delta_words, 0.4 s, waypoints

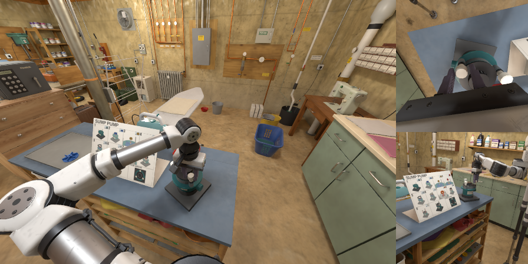R -30 454 336, 0 100 0, -96 0 27, 35. Base. Camera 628, 0 57 82, 100 0 0

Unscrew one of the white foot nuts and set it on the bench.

R right 0 cw 17 close 16 B500500500
